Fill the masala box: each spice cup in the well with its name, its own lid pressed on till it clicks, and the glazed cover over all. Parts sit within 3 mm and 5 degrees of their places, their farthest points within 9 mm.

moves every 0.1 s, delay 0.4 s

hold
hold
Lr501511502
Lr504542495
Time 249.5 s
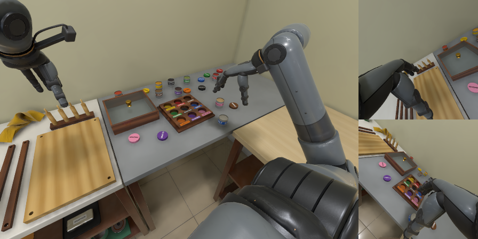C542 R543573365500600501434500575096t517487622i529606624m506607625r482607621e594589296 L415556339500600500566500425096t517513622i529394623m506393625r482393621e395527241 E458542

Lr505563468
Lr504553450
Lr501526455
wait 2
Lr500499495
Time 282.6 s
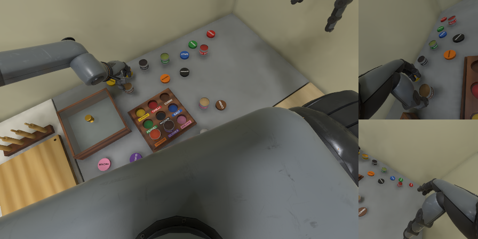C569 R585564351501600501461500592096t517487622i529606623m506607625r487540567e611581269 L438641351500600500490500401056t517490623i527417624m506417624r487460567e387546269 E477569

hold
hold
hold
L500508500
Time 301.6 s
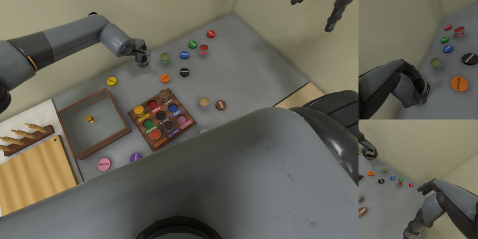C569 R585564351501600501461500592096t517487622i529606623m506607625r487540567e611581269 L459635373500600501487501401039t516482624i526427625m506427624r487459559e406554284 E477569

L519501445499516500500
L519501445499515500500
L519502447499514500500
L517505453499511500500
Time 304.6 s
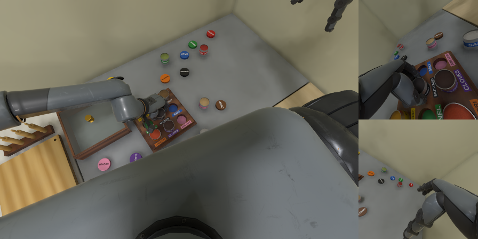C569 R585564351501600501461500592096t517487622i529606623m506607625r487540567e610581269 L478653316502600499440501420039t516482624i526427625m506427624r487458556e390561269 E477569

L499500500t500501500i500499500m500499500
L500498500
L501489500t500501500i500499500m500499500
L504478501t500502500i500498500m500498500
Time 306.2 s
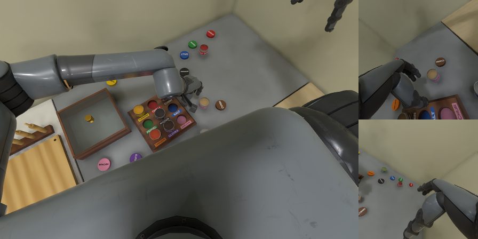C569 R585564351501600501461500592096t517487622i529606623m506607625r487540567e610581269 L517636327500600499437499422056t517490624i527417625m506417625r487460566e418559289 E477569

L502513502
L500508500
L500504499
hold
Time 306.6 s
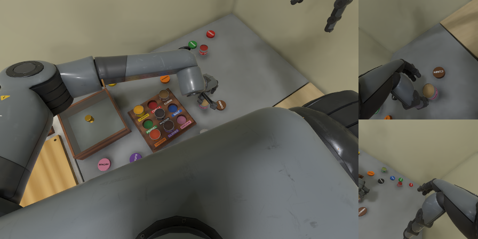C569 R585565351501600501461500592096t517487622i529606623m506607625r487540567e610581269 L528642331500600499436499423056t517490624i527417625m506417625r487460566e430565291 E477569

hold
hold
L499500500
hold
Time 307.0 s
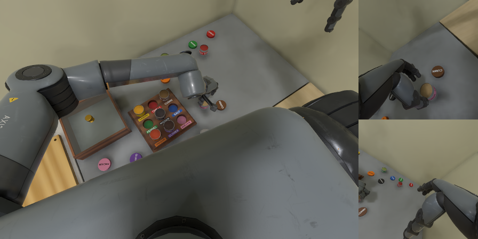C569 R585565351501600501461500592096t517487622i529606623m506607625r487540567e610581269 L528644331500600500436500423056t517490624i527417625m506417625r487460566e431566291 E477569

L500501500
L500507501
L499513501
L499516501
L500516500t500497500i500502500m500503500
L500515500t500495500i500505500m500505500
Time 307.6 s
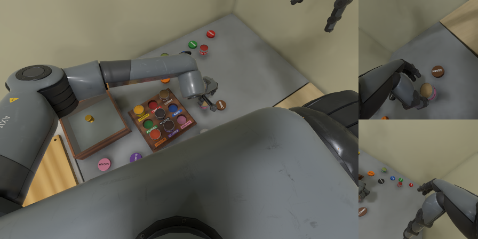C569 R585564351501600501461500592096t517487622i529606623m506607625r487540567e610581269 L528645331500600500436500423056t517490624i527417625m506417625r487460566e431566291 E477569

L500514499t500495500m500505500
L499511500t500495500i500505500m500505500
L500507500t500496500i500505500m500505500
Lt500496500i500505500m500505500
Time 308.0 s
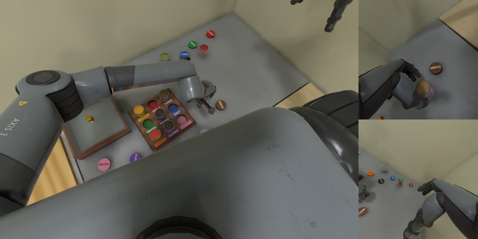C569 R585565351501600501461500592096t517487622i529606623m506607625r487540567e610581269 L528652331500600500436500423052t517488624i527419625m506420625r487460566e433569290 E477569

Lt500496500i499505500m500505500
Lt500501500i500501500m500505500
Lt500498500i500502500m500501500
Lt501493499i500503499m500502499r500500499
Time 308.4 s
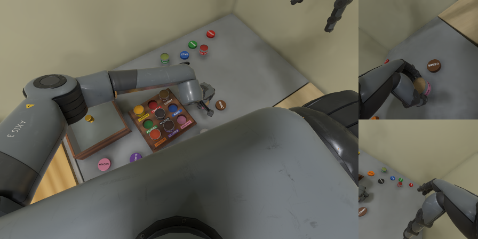C569 R585565351501600501461500592096t517487622i529606623m506607625r487540567e610581269 L528656331500600500436500423042t517483624i526424625m506426625r487460566e434571289 E477569

L500499500t501488498i500505499m500503498r500500497
L500496500t501490499i500504499m500503499
L499489499i500506499m500504499r500500497
L498481498t500491499r500500497
L494471495
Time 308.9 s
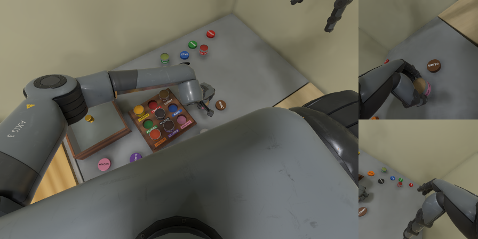C569 R585565351501600501461500592096t517487622i529606623m506607625r487540567e610581269 L528656331500600500436500423040t517483624i526425625m506428625r487460566e434571289 E477569

L488465491500499500500t500489498m500505499r500500497e478484501
L478468483500497500500t501488498i499507499r500500497
L469476476500496500500
L463487472500497500500r500499498
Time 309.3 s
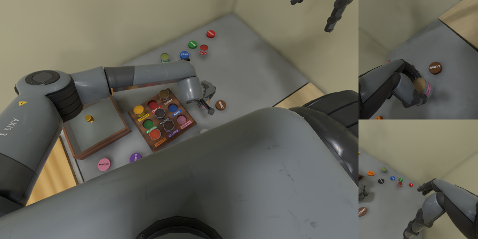C569 R585565351501600501461500592096t517487622i529606623m506607625r487540567e610581269 L527648330500600500436500423039t517482624i526426625m506428624r487460561e430567290 E477569

L463496472499497501500
L467502475499497501500
L473506479m500506498r500499499e474503484
L481509485e483504488
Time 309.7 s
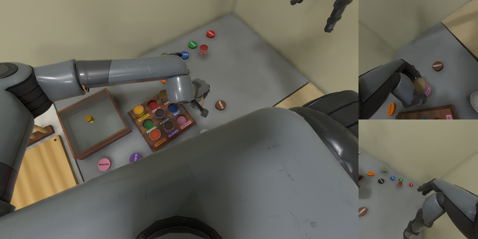C569 R585565351501600501461500592096t517487622i529606623m506607625r487540567e610581269 L515637321501600501440501420039t516482623i526426625m506428625r487460558e415561288 E477569

L489509491
L495509496
L499510499
L500508500
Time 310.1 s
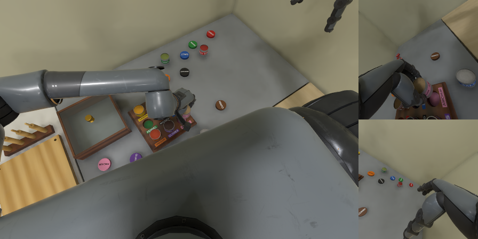C569 R585564351501600501461500592096t517487622i529606623m506607625r487540567e611581269 L503639312500600500442501418039t516482623i526426625m506428624r487458557e404561282 E477569

L500506500
L500503500500499500500
L500501500
L500500500
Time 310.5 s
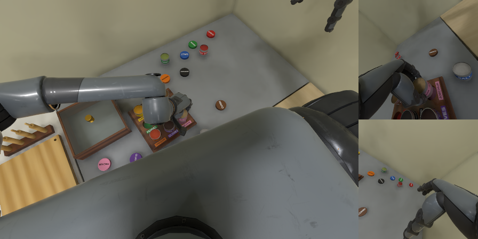C569 R585564351501600501461500592096t517487622i529606623m506607625r487540567e610581269 L501643311500600500442500419039t516482623i526426625m506428624r487458557e403562281 E477569

hold
hold
L500504501
L500508501499500499500
L499509501
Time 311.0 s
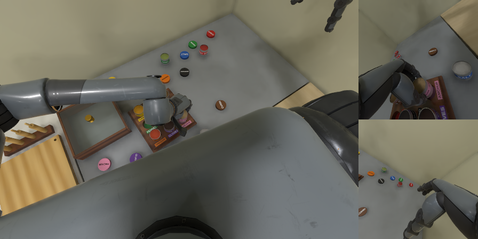C569 R585564351501600501461500592096t517487622i529606623m506607625r487540567e610581269 L502644311500600500443500418039t516482623i526426625m506428624r487458557e404563281 E477569

L499508500
L500508500
L500508499
L500508499
